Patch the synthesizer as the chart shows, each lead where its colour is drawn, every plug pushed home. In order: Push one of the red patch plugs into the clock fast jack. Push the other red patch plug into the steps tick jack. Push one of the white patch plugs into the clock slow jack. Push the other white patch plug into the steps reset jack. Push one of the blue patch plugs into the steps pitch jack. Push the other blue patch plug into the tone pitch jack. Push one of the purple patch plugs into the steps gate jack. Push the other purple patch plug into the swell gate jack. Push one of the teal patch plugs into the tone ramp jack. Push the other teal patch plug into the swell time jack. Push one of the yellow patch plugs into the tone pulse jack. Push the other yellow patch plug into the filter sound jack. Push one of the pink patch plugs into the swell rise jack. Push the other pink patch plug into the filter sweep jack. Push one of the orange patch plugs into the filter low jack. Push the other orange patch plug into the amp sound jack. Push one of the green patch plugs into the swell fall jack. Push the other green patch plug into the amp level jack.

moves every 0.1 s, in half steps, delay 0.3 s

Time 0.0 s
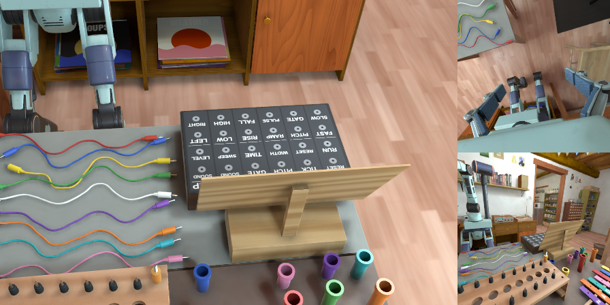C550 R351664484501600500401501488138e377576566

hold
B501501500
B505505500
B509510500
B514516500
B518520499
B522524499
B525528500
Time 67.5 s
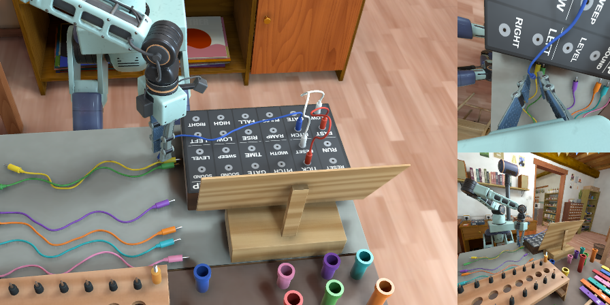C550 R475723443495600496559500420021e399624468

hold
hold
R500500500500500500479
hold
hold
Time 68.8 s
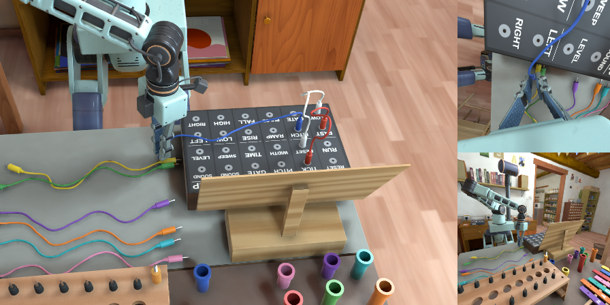C550 R475723443495600496559500419011e399624467

R535430490505518485500e492492512
R552426487506524481500e501494504
R570432482507526479500
R584446480507526479500
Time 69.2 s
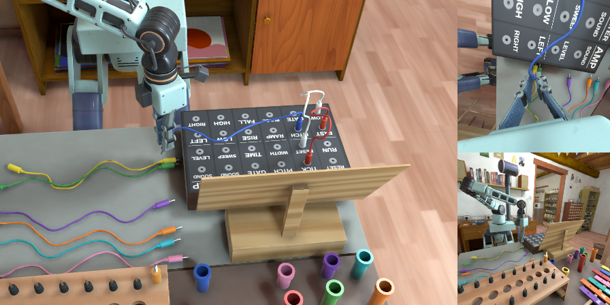C550 R479713442502600498553498415011e397622471

R595460477507524479500
R599474476507524479500e543510469
R603486478505524478500e542518467
R605496478505524476500
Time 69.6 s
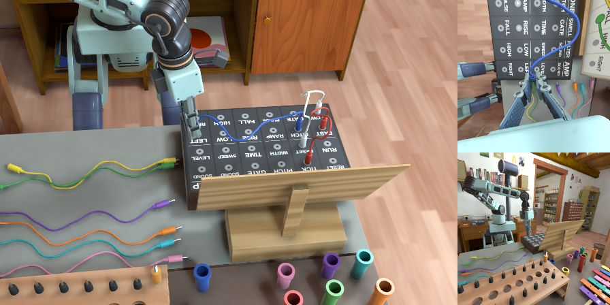C550 R495699438517599502535496406011e401620469

R603508478506526475500
R599520478504526474500
R589528484504524474500e522530477
R573530489504522474500e512532481
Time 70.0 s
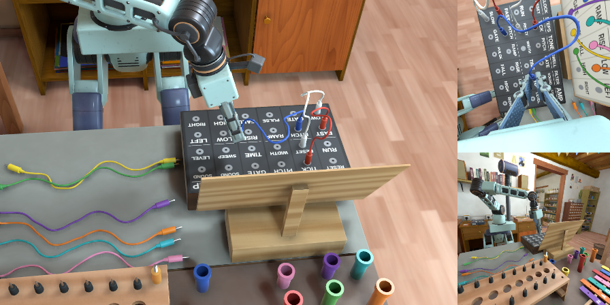C550 R517697433533594502517497401011e411623462

R549528492502518480500e502524488
R526520498502512488500e500514494
R511512499e499506497
R504504501501500498500e498502499
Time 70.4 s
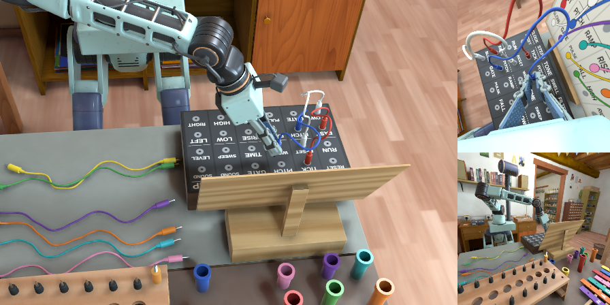C550 R535702430549587499499499400011e418629457

hold
hold
R498500499
hold
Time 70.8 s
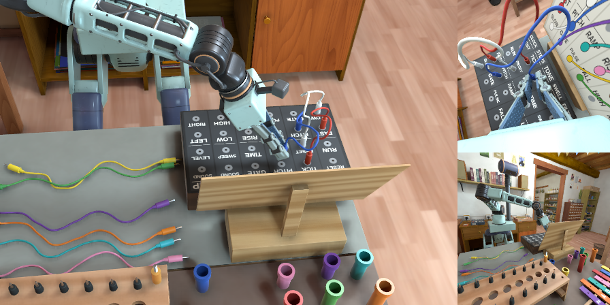C550 R538704430553585498495500400011e418630456

R500502500499500497500
R500504500499500496500
R498510499500500494500
R499512497500500494500
R498512499
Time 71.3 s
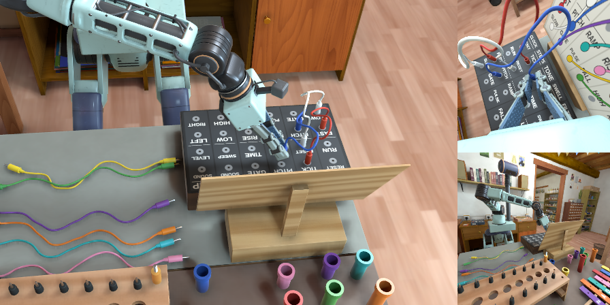C550 R538704429553585497495500400011e418631456

R500512500
R500510500
R500508500
hold
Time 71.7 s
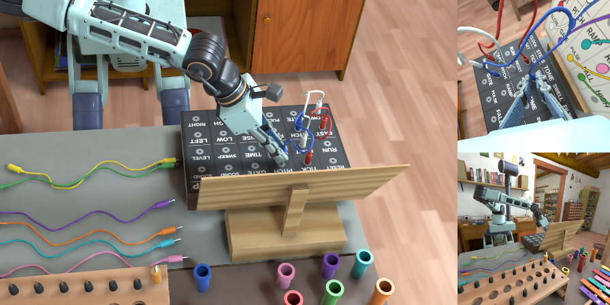C550 R537707429556583497495500400011e415633456

hold
hold
R500508500
R500514500
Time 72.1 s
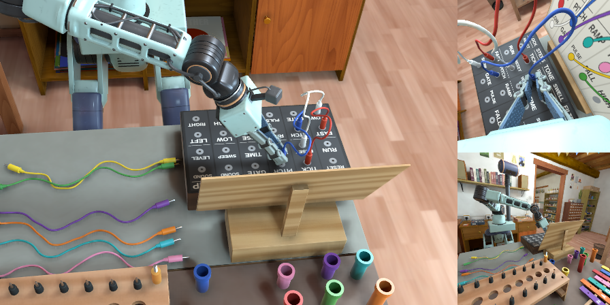C550 R538708429557582497495500400011e416633455

R500522500
R500528500
R500528500
R500532500
hold
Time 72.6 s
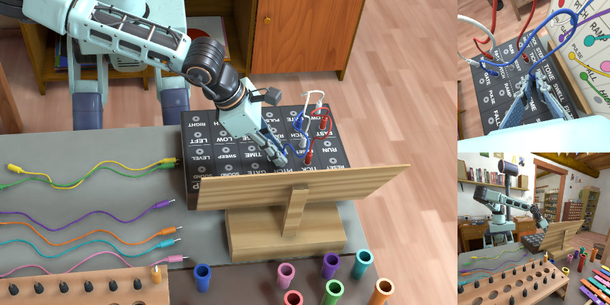C550 R537709429557582497495500400011e416634455

R500528500
hold
hold
R500514500
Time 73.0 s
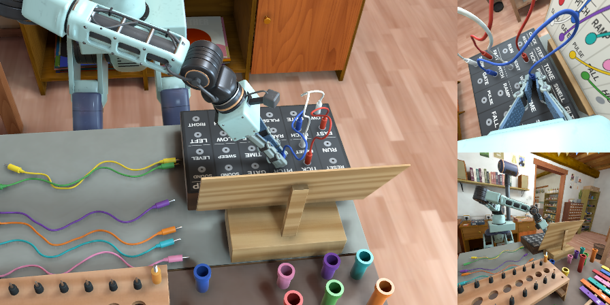C550 R537711429558582497495500400011e415634455

R500504500501500504510
R500502500501500503509
hold
hold
R498498499
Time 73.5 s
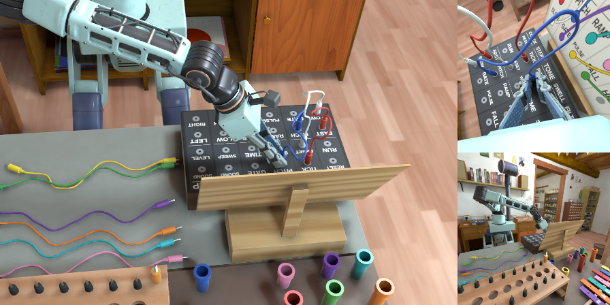C550 R537711429557582497495500400014e416634455

R494492500
R489484501501502503500e490496505
R480474502507508504500
R471466499514514509500
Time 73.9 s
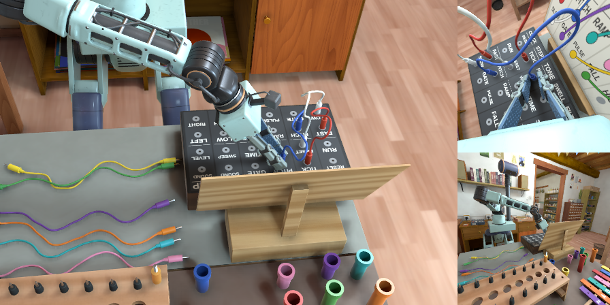C550 R537711429557582497495500400020e416634455

R461460496522524515500
R455458496529534520500
R447462494535544521500
R440468492537550524500e508464515
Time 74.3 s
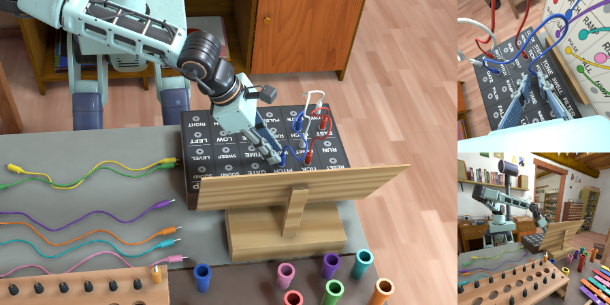C550 R533706430554584498489505401020e413631457

R435474488535552521500
R431478485533554521500
R424486483532556518500
R421492479531558516500
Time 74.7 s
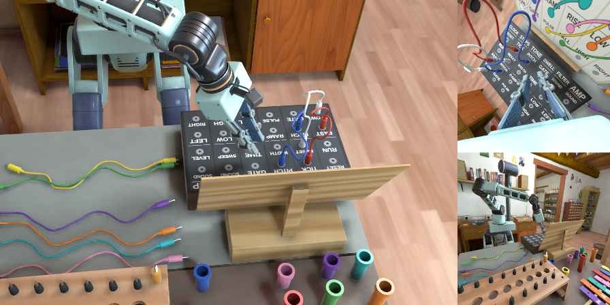C550 R521697428540591506457524413020e415622461

R419498479529558513500e478490516
R419502477530560511522e475498513
R422510476531560508500e472504510
R426514475532558504500e471512506
